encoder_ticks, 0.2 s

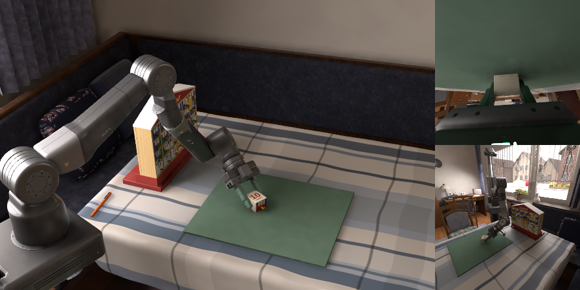R joints 5 78 67 -61 61 -41, 647 -258 30, -14 -75 -64, 98 -18 0, 45. Torso joints 499. Base. Camera -463 -1225 1134, 60 61 -52, 69 -72 -5
2109,2932,2813,1354,2741,1582,45,499,0,0,2048

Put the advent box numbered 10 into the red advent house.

2109,2931,2814,1354,2740,1582,55,499,0,0,2048
